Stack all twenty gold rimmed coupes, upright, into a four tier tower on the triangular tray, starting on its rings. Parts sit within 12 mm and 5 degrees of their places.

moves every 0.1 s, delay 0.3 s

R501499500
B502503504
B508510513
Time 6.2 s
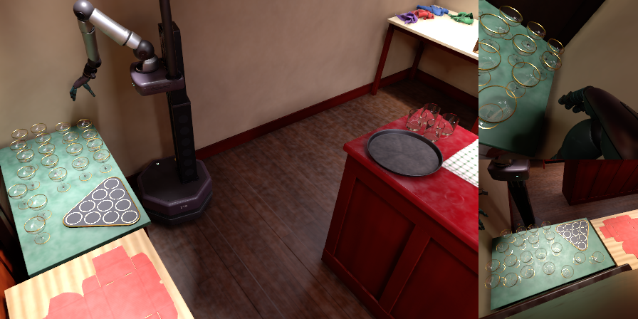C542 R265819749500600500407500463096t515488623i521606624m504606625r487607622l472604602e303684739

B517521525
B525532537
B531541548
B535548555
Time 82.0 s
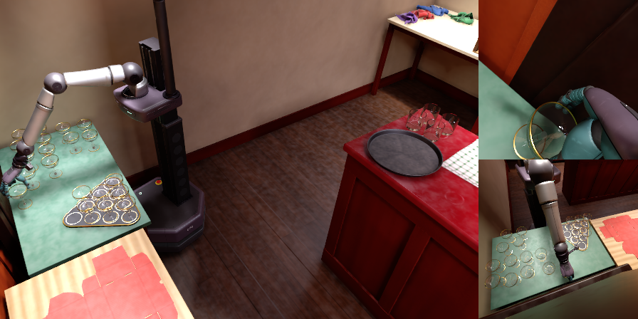C542 R225849581500600500424500435081t515499625i523594626m506595625r490540558l479540553e289731640

R538459512500504500500
R549463514500504500500
R556469517500505500500r500502499
R562477520500505499500
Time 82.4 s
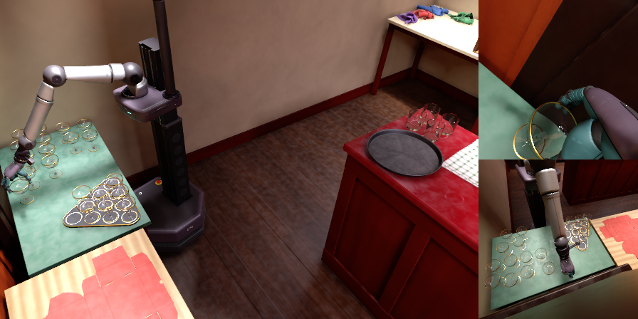C542 R233839584500600500422500437081t515499625i523594626m506595625r490542557l478541552e293716638

R565483521501505499500
R566489521501504499500
R567493521501504500500
R567497522500504500500
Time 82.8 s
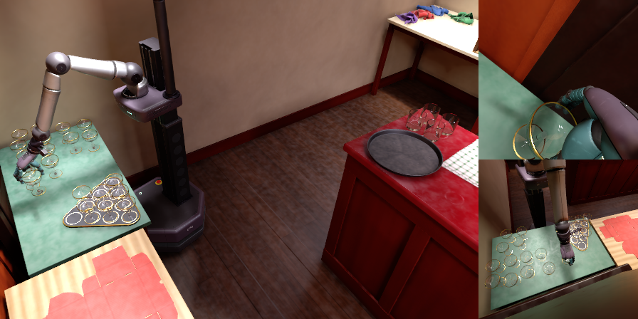C542 R252830589500600500419500442081t515499625i523594626m506595625r490543556l478541551e305700633

R568500521500504500500
R567503521500504500500
R567505520501504499500
R567508517501504499500e527501480
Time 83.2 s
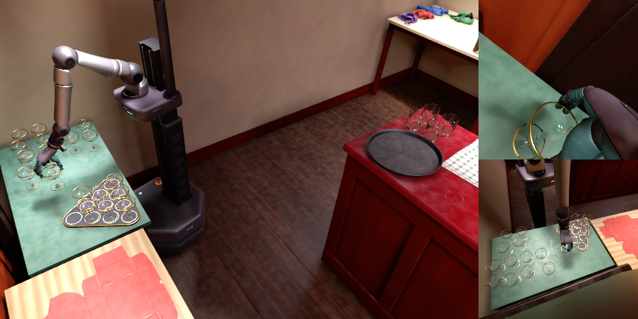C542 R274829596500600500416500446081t515499625i523594626m506595625r490543556l478541551e316693628

R566512514501504499500
R563517508500504500500
R557521502500504500500
R546523496500504500500
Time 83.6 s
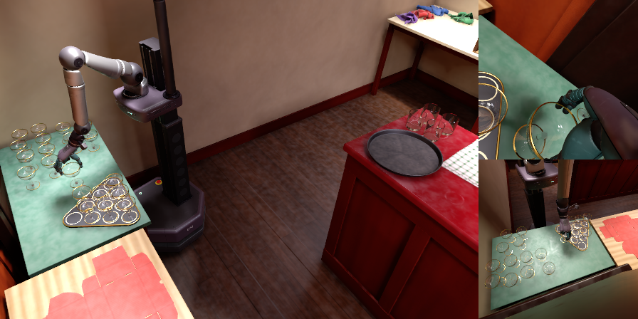C542 R296831601500600500414500450081t515499625i523594626m506595625r490543556l478541551e326692621

R533522493
R520518494500502500500
hold
R503504499t499511501
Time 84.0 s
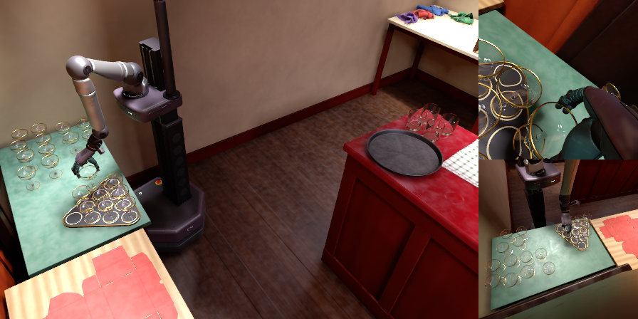C542 R312839601500600500411500454081t515499625i523594626m506595625r490543556l478541551e334699611

hold
hold
hold
hold
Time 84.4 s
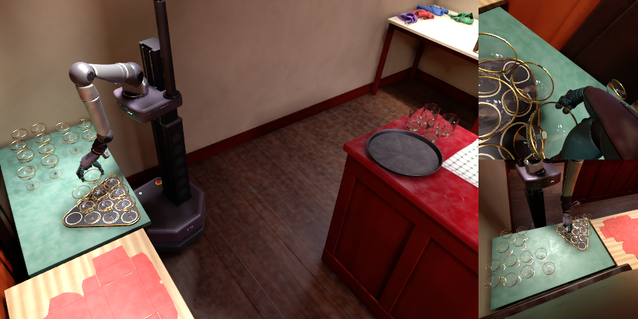C542 R315841600500600500411500454081t515499625i523594626m506595625r490543556l478541551e335702609

hold
hold
R499499502
hold
hold
R500499501
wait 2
R502505499500501500500
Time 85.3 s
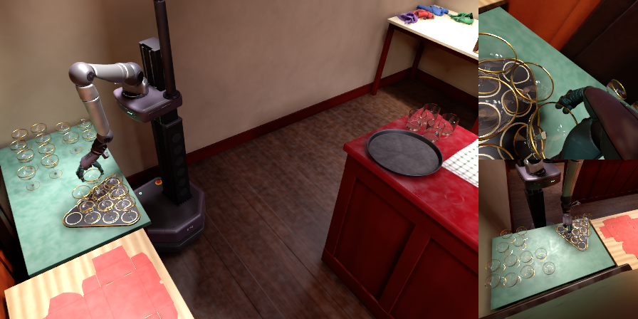C542 R314841600500600500411500454081t515499625i523594626m506595625r490543556l478541551e335702609

R504510497
R505514496499501501500
R505513496499501501500
R503511498
R502508499t501512501i500495500
R501505500
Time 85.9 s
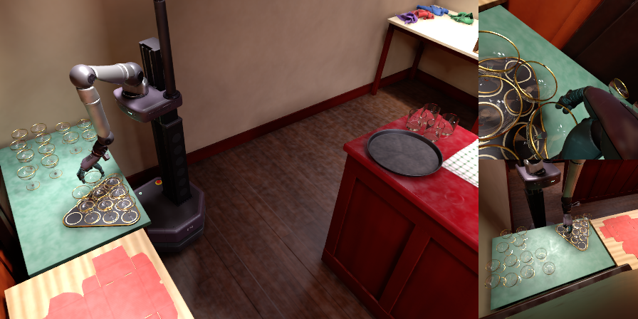C542 R315845598500600500411500455081t515499625i523594626m506595625r490543556l478541551e336707606

hold
hold
hold
Rt500506500i500497500m500497500
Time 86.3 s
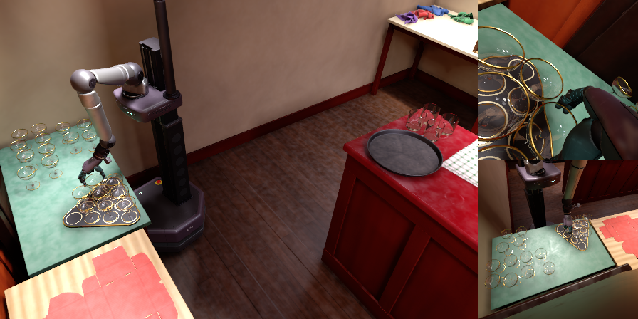C542 R316848598499600500410499456081t515499625i524594625m506595625r490543556l478541551e336709605

Rt500499500i500499500m500499500
R500499502t500498500i500502500m500502500
R500497502t500496500i500505500m500504500
R500493502t500495500i500506501m500507500r500499502l500499502
R500489501t500496500i500505500r500497503l500499504
R500483501m500503500r500499505l500499503
R500480501r500499503l501498503
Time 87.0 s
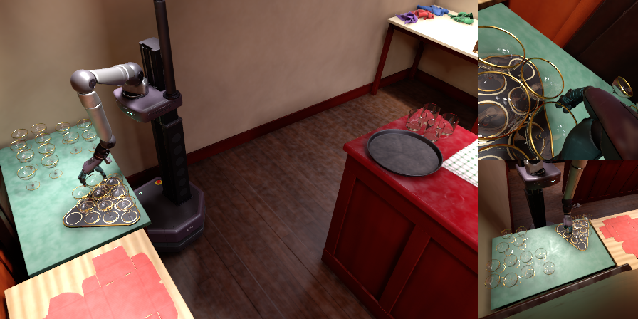C542 R316847598499600500410499456089t515495624i524599625m506598625r490543556l478541551e336708606

R500484501l501498503
Rr500500502l501499503
Ri500504499r500500502
Rr500500502
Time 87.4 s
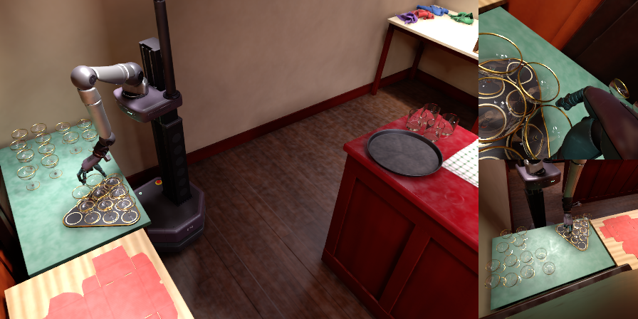C542 R316842598499600499410499456093t515492624i524598627m506602625r490541561l478539556e338703608

Rr500500502l500500501
Rr500500502l500500501
R496495503t500496499i500504499m500504500r500500502
R490488507
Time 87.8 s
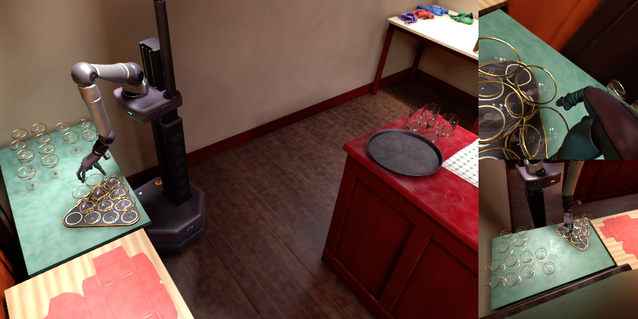C542 R316841598499600500410499456095t515492624i524601626m506602625r490541563l479539558e338702608

R479482513500501500500
R468479519
R457480526500502500500
R449482530500502500500
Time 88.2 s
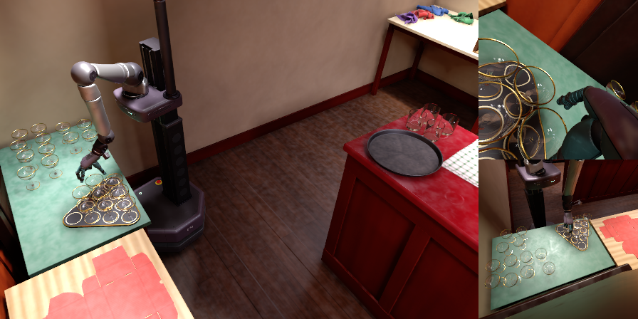C542 R314839599499600500410499456096t515489623i524604625m506606625r490541565l478539559e336699610

R442485534500503500500
R439488536
R436492538500503500500
R436495538
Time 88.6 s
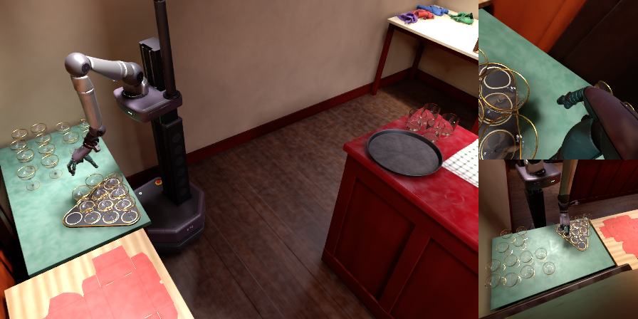C542 R300833606499600500410499457096t515488623i524604625m506606625r490541565l478539559e326693620

R435498538500503500500
R435501538500503500500
R437506538500503500500
R439511536500503500500
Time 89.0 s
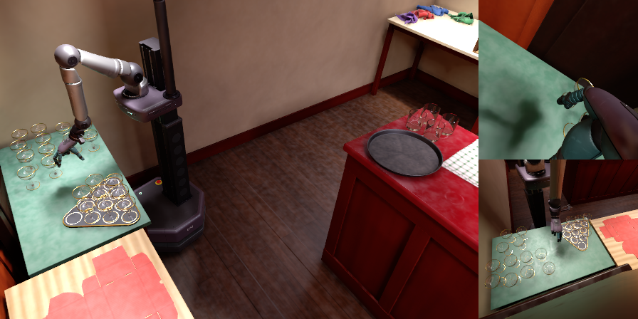C542 R279830618499600500408499460096t515488623i524604625m506606625r490541565l478539559e312692633

R444517533
R450523529500502500500
R461526524500502500500
R473524517500502500500
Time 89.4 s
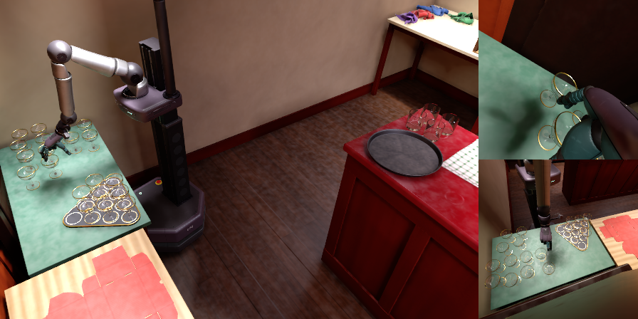C542 R259833629500600500407500463096t515488623i524604625m506606625r490541565l478539559e299696646

R485518510
hold
R498504502
hold
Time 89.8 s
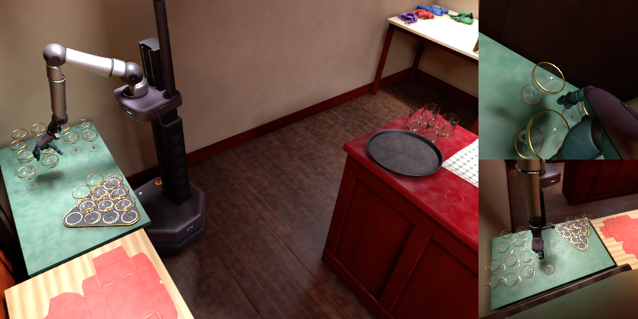C542 R246841637500600500406500465096t515488623i524604625m506606625r490541565l478539559e291704653

hold
hold
hold
hold
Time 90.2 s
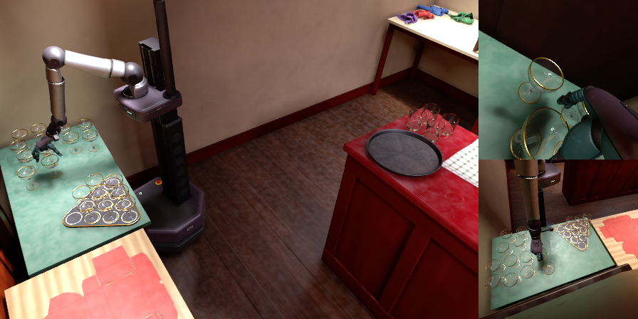C542 R244843637500600500406500465096t515488623i524604625m506606625r490541565l478539559e291706653

R502499500
hold
R502499500
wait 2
R501512500t500513501i500489500m500488500
R500523499
R500524499t500510501i500493500m500495500
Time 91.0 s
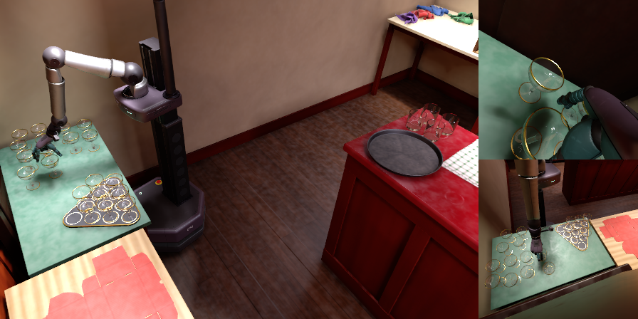C542 R245843637500600500406500465096t515488623i524604625m506606625r490541565l478539559e291706652

R500515500t500501500i500503501
Rt500505501i499500502m500500501r500500498l501501498
R501502501t500507502r500500497
Rt500509501i500495500m500496500r500500497l501501497
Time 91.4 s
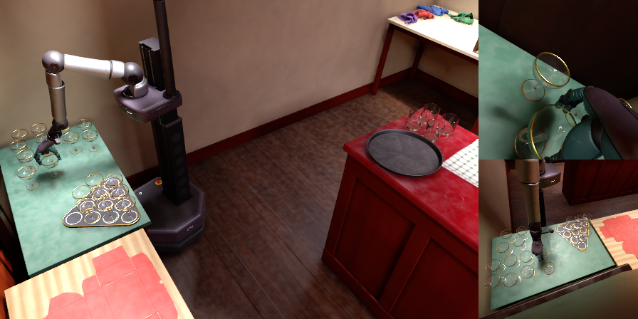C542 R245849637500600500406500465084t515498625i524597626m506597625r490541565l478539559e289711651

Ri500494500r500500497
Rr500500497l500500498
Rt500508500m500495500r500500497l500500498
Rl500500498
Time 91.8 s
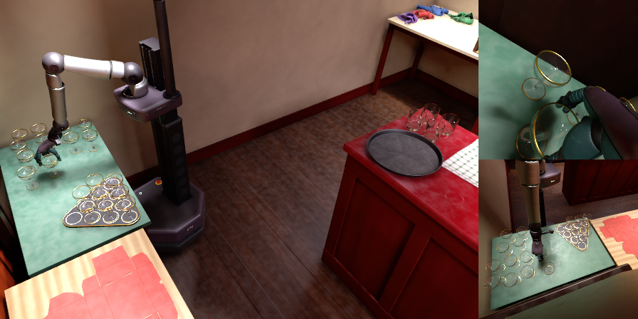C542 R245850637500600500406500465082t515500626i524597626m506597626r490541562l479540556e289712651

Rt501509501i500495501r500501497l500501498
R502497501
R504491501500501500500
R509481500500502500500t500510500i499494500m500495500r499501498l500501498
R517469499499503500500
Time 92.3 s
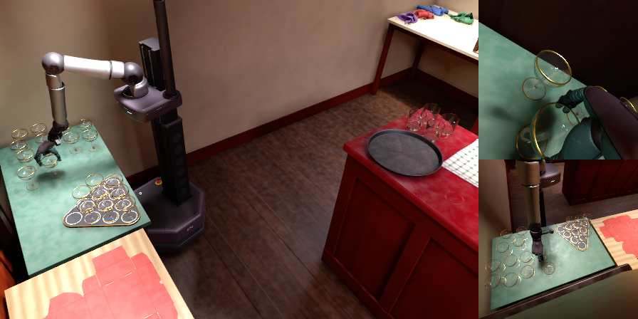C542 R245850637500600500406500465081t515500625i524596626m506596625r490542558l479541553e289712651

R530462498499504500500
R544461497500504500500
R556466495500505500500
R564474494500505500500
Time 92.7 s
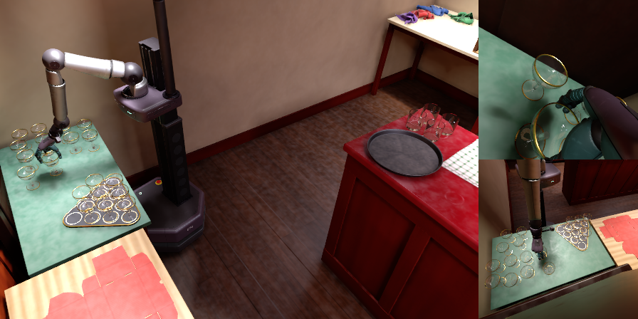C542 R249842637500600500405500468080t515500625i524595625m506596625r490542556l478542551e293704650

R568482492500506500500
R570489491500506500500
R571494489501505500500
R571498488500505500500
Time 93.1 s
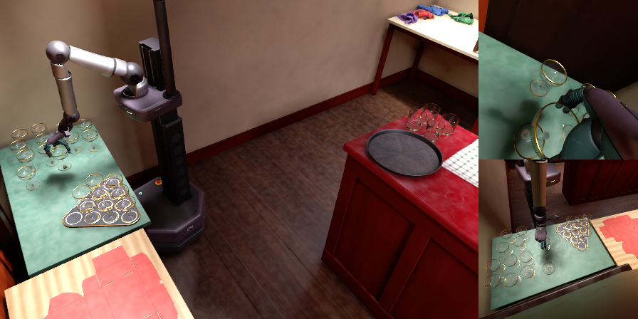C542 R269832635500600499404500474080t515500625i524595625m506596625r490542556l478542551e304694641

R571501487500505500500
R571503486500506500500
R570506484501506500500
R569509483501506500500
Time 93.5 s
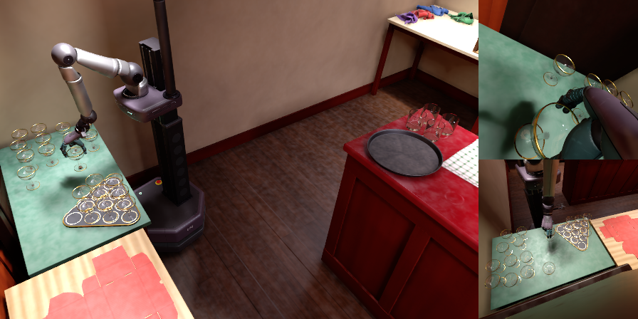C542 R292831631499600499402499480080t515500625i524595625m506596625r490542556l478542551e315693629

R565513482500505499500
R559517482500505499500
R547520484500505499500
R534521487
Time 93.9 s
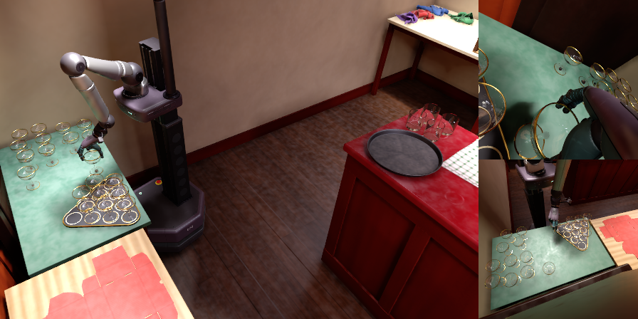C542 R315834625499600500401499486080t515500625i524595625m506596625r490542556l478542551e328698615

R520518491500502500500
R510511496
hold
hold
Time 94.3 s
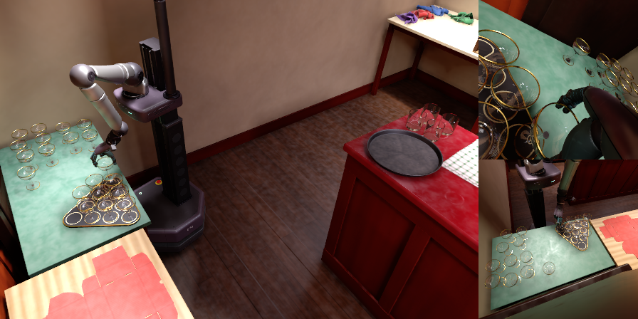C542 R327840620500600500400500491080t515500625i524595625m506596625r490542556l478542551e336704608

hold
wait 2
R499499501
hold
hold
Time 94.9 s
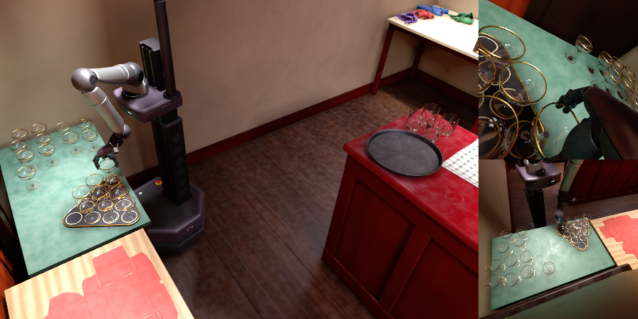C542 R329842619500600500400500491080t515500625i524595625m506596625r490542556l478542551e337707606

R499504498501500500500
R499510495503500500500
R499513493504500500500t499510501i500495501r500501500
R499513493504500500500
R500510496
R500508499
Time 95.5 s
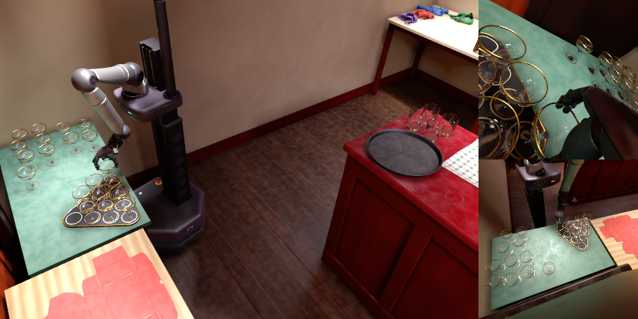C542 R328844618500600502400500491080t515500625i524595625m506596625r490542556l478542551e338709605

R500505501
hold
hold
hold
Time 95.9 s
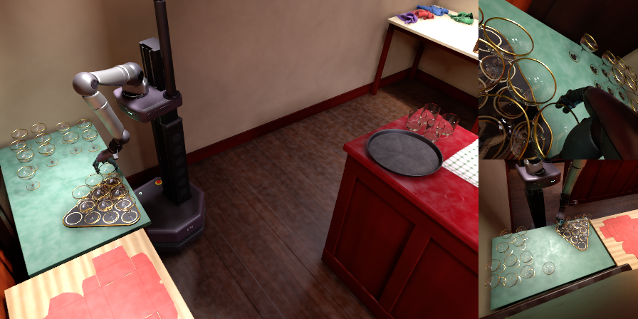C542 R328847617500600505400500491080t514500625i524595626m506596625r490543556l478542551e338711604

Rt500505500i500498500m500497500
Rt501500500i500500501m500499500
Rt500498500i500502500m500502500
Rt500496500i500504500m500505500
Rt500491499i500509499m500510500r500499502l500499501
Rt501491499r500500504l501497503
Ri500505499r500499504l501498505
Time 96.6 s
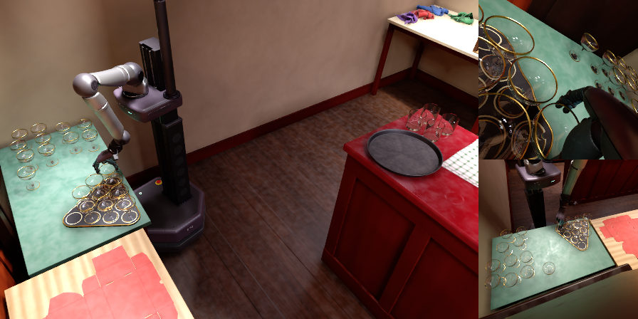C542 R328848617500600505400500491084t514498624i524597626m506597625r490543556l478542551e338712603

Rr500497504
Rr500498504l500500502
Rr500499505l500500502
R500497501r500501503
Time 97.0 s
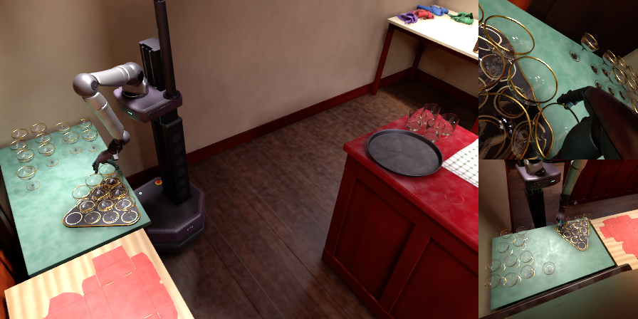C542 R328848617500600505400500491096t515489623i524606624m506606625r490542560l479539555e338712603

R501493501r500500502l501500502
R500485501500499500500r500500501
R495474502500497500500l500500502
R486466502500495500500
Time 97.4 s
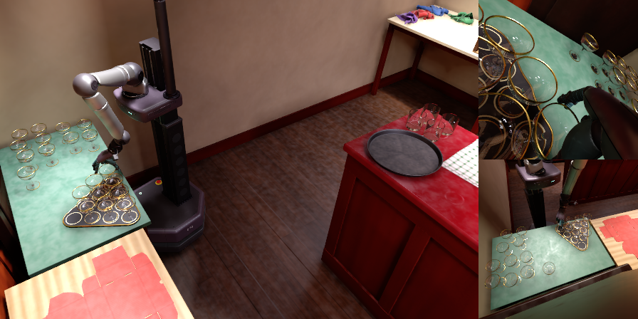C542 R328848617500600505400500491096t515488623i524606624m506606625r490540565l478539557e338711604

R471464502500493500500l500500501
R457467502500492500500
R443474501499491499500
R434480501499491499500
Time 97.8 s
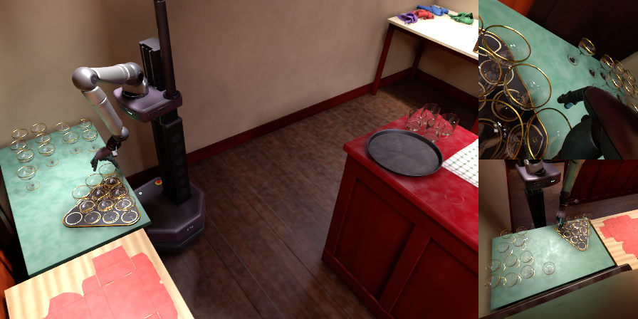C542 R326839617499600505401500487096t515488623i524606624m506606625r490540566l478539559e337701609

R428485500499491500500
R426489500499491500500
R426493501499491500500
R426495501499491500500
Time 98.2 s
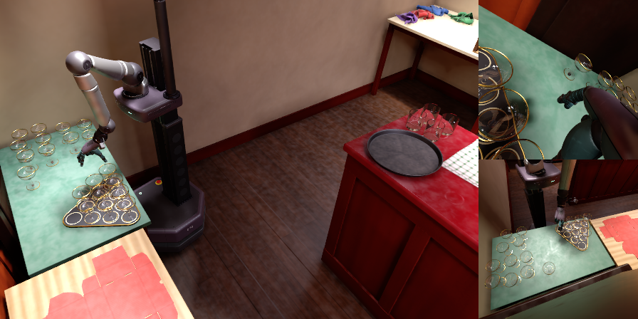C542 R307831616500600504403501478096t515488623i524606624m506606625r490540566l478539559e328691620

R425497501499491500500
R426499501499491500500
R425500501499491500500
R426502501499491500500
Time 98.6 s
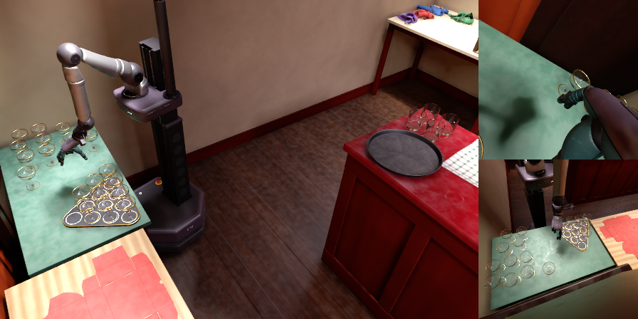C542 R283829615500600503405501468096t515488623i524606624m506606625r490540566l478539559e316690631

R426504501499491500500
R427508501499491500500
R427512500498491501500
R431516500498491501500
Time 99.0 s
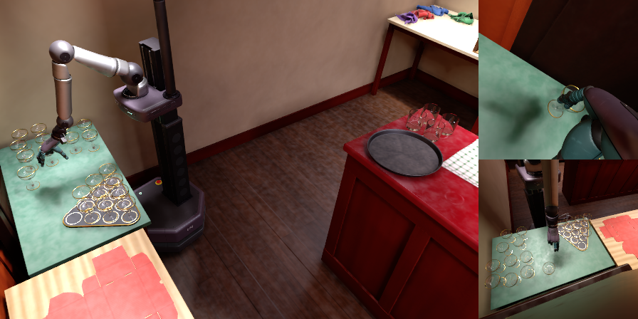C542 R259830615500600503409502458096t515488623i524606624m506606625r490540566l478539559e303694642

R438522501498492501500
R449525501499492500500
R464525501499494500500
R478520500499496501500
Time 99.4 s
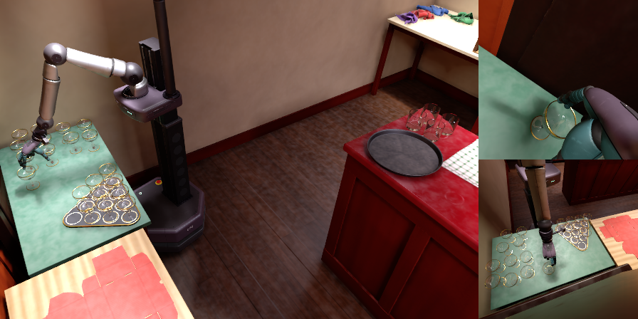C542 R235834614500600502414501448096t515488623i524606624m506606625r490540566l478539559e290706655

R490512500499498501500
hold
hold
hold
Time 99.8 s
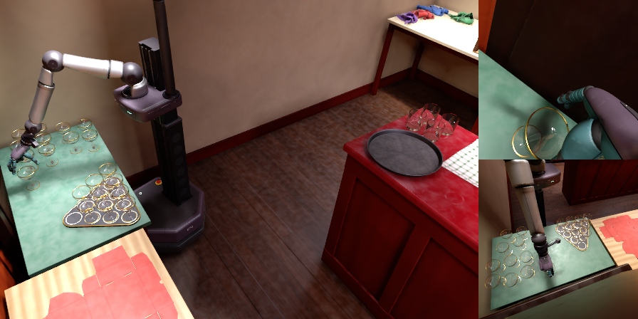C542 R223842615500600501418501443096t515488623i524606624m506606625r490540566l478539559e283717662

hold
hold
hold
R502499499
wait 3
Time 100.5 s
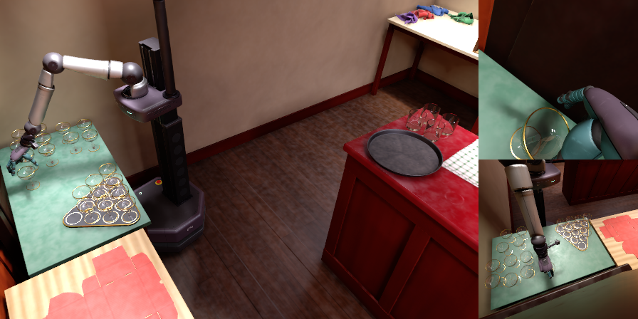C542 R222843615500600501418500443096t515488623i524606624m506606625r490540566l478539559e283718662

R501511501t500504501i500498501m500498500
R500522501499499500500t500509501i499488501m500488500
R501523501
R501515501t500506500i500494500m500490500
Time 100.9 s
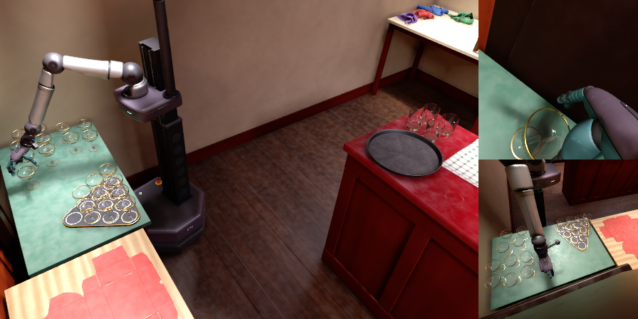C542 R222843614500600500418500443096t515488623i524606624m506606625r490540566l478539559e283718662

R501506500t500505500i500502500
Rt500504501i500498500m500499500
Rt500509501i500495500m500497500r500500498l501501498
Rt500513502i500493501m500495500r500500497
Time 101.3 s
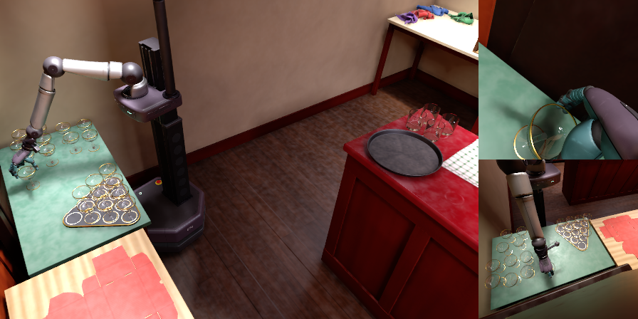C542 R222849614500600500419500442083t515497624i524595625m506595625r490540566l478539559e281724663

Rr500500497l501500497
Rt500513501i500493501m500493500r500500497l501500498
Rr500500497l500500498
Rr500500497l500500498
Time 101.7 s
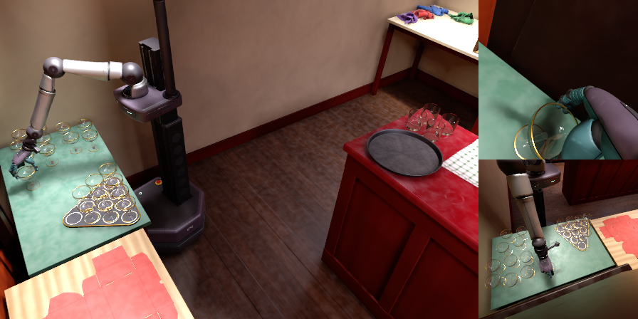C542 R222849614500600500419500442081t515499625i524595625m506595625r490540564l479540558e281724663

R502498500
R503492499500499500500r500501497l500501498
R507481495500495500500
R512468488500489500500r500501498l500501498
R520460481500484500500
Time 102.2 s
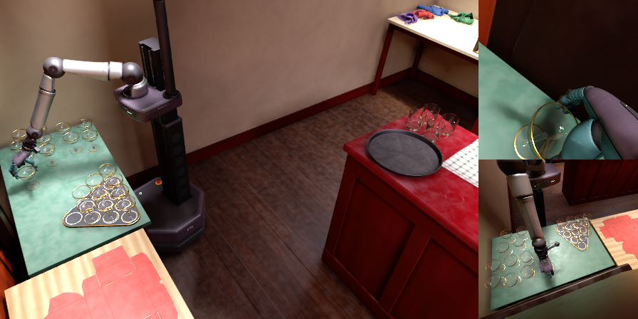C542 R222849614500600500419500442081t515499625i524594626m506595625r490540560l479540554e281723663

R529460473500479500500r500501498l500501498
R535465466500477500500
R541472461500475500500
R545479457500475500500r499501499
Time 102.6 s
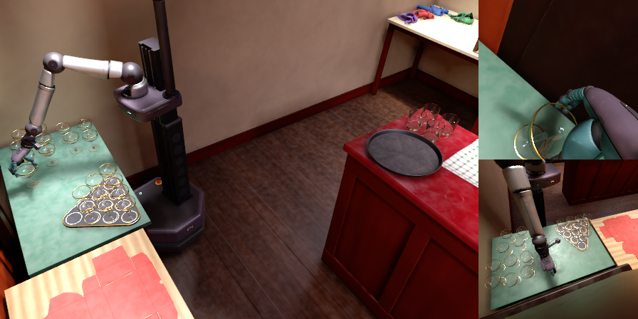C542 R227840610500600500426500433081t515499625i524594626m506595625r490541557l478541552e283716668

R549486455500475500500
R552490453499475500500
R554494452499475500500
R556498451500475500500
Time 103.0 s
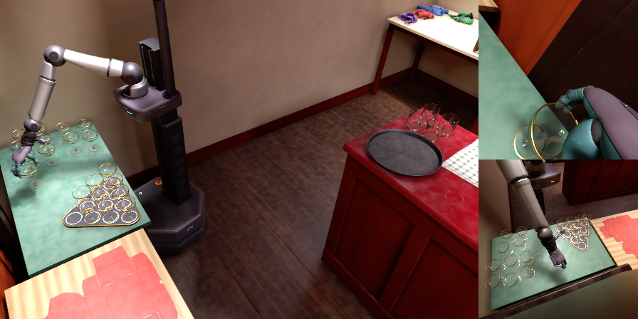C542 R240831597500600500448500415081t515499625i524594626m506595625r490542556l478542551e283712670

R557501452500475500500
R557503453500475499500
R556505454500476499500
R555507457500476500500
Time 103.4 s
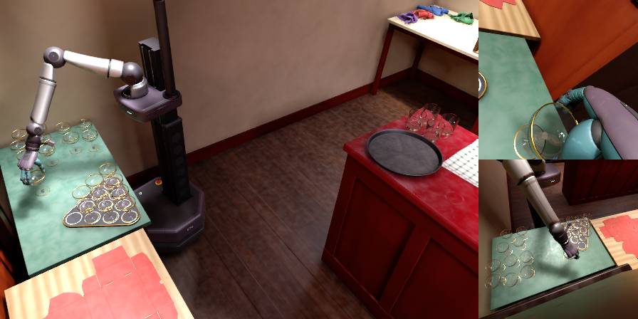C542 R257830581499600500474500403081t515499625i524594626m506595625r490543556l478542551e283715665

R553510459500476500500
R550513464499475500500
R545516468499476499500
R537518475499479500500
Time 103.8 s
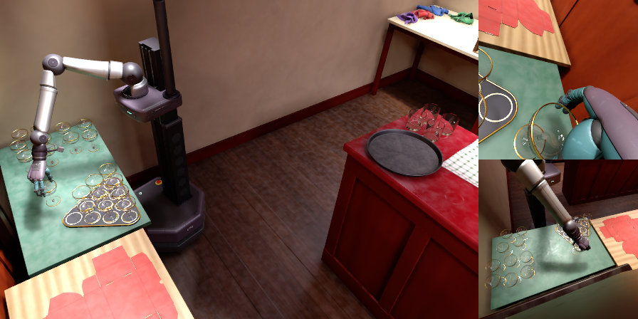C542 R276832566500600501502501400081t515499625i524594626m506595625r490543556l478542551e283722657

R528520483500484500500
R519517490500489500500
hold
hold
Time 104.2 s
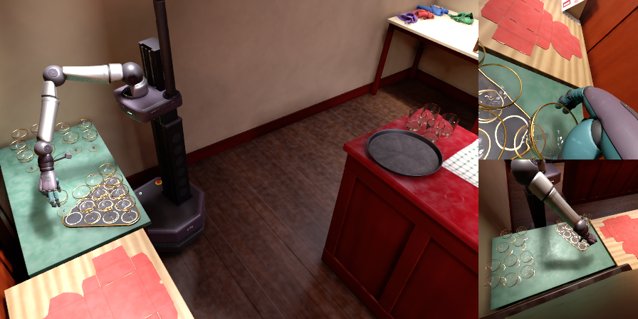C542 R290838556500600500528500404081t515499625i524594626m506595625r490543556l478542551e283733651

hold
hold
hold
hold
